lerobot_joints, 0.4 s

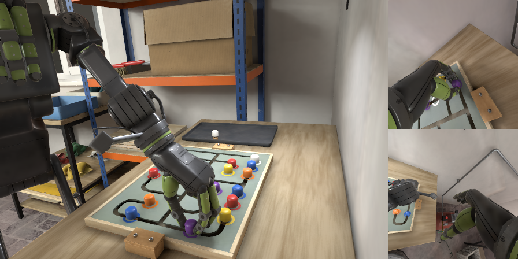R joints 98 15 -77 96 -117 97 -104, 511 10 312, 0 0 -100, 100 0 0, 96, tips 15 -12 123, 21 106 124, 4 106 125, -13 107 122, -28 104 102. L joints 42 12 -32 75 2 -83 52, 624 183 36, 0 -2 -100, -89 -45 1, 14, tips 15 -32 124, 24 -62 125, 6 -61 125, -10 -43 56, -22 -42 51. Torso joints 387. Base. Camera 945 -40 329, -75 58 -31, 63 77 -8
{"right_j1.pos": 98.2, "right_j2.pos": 15.3, "right_j3.pos": -77.1, "right_j4.pos": 95.8, "right_j5.pos": -117.3, "right_j6.pos": 96.8, "right_j7.pos": -104.3, "right_grip.pos": 100, "right_thumb_x.pos": 14.9, "right_thumb_y.pos": -12.0, "right_thumb_z.pos": 123.1, "right_index_x.pos": 21.1, "right_index_y.pos": 105.6, "right_index_z.pos": 124.2, "right_middle_x.pos": 3.9, "right_middle_y.pos": 106.3, "right_middle_z.pos": 125.3, "right_ring_x.pos": -12.6, "right_ring_y.pos": 106.7, "right_ring_z.pos": 121.6, "right_little_x.pos": -28.2, "right_little_y.pos": 104.4, "right_little_z.pos": 102.2, "left_j1.pos": 42.4, "left_j2.pos": 12.5, "left_j3.pos": -32.1, "left_j4.pos": 75.1, "left_j5.pos": 2.3, "left_j6.pos": -83.2, "left_j7.pos": 52.2, "left_grip.pos": 15, "left_thumb_x.pos": 14.6, "left_thumb_y.pos": -32.3, "left_thumb_z.pos": 123.7, "left_index_x.pos": 23.6, "left_index_y.pos": -62.2, "left_index_z.pos": 124.9, "left_middle_x.pos": 6.4, "left_middle_y.pos": -61.0, "left_middle_z.pos": 124.8, "left_ring_x.pos": -9.9, "left_ring_y.pos": -43.3, "left_ring_z.pos": 55.6, "left_little_x.pos": -22.1, "left_little_y.pos": -42.3, "left_little_z.pos": 50.7, "t1.pos": 387.4, "forward.pos": 0.0, "left.pos": 0.0, "turn_left.pos": 0.0}

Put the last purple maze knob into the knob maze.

{"right_j1.pos": 98.2, "right_j2.pos": 15.3, "right_j3.pos": -77.1, "right_j4.pos": 95.9, "right_j5.pos": -117.3, "right_j6.pos": 96.8, "right_j7.pos": -104.3, "right_grip.pos": 100, "right_thumb_x.pos": 14.9, "right_thumb_y.pos": -12.0, "right_thumb_z.pos": 123.1, "right_index_x.pos": 21.1, "right_index_y.pos": 105.6, "right_index_z.pos": 124.2, "right_middle_x.pos": 3.9, "right_middle_y.pos": 106.3, "right_middle_z.pos": 125.3, "right_ring_x.pos": -12.6, "right_ring_y.pos": 106.7, "right_ring_z.pos": 121.6, "right_little_x.pos": -28.2, "right_little_y.pos": 104.3, "right_little_z.pos": 102.2, "left_j1.pos": 43.2, "left_j2.pos": 12.9, "left_j3.pos": -31.5, "left_j4.pos": 77.3, "left_j5.pos": 2.9, "left_j6.pos": -85.8, "left_j7.pos": 51.5, "left_grip.pos": 20, "left_thumb_x.pos": 14.7, "left_thumb_y.pos": -28.7, "left_thumb_z.pos": 123.9, "left_index_x.pos": 23.9, "left_index_y.pos": -65.4, "left_index_z.pos": 125.0, "left_middle_x.pos": 6.5, "left_middle_y.pos": -64.1, "left_middle_z.pos": 124.9, "left_ring_x.pos": -10.0, "left_ring_y.pos": -43.6, "left_ring_z.pos": 55.5, "left_little_x.pos": -21.7, "left_little_y.pos": -42.3, "left_little_z.pos": 50.7, "t1.pos": 387.4, "forward.pos": 0.0, "left.pos": -0.1, "turn_left.pos": 0.0}
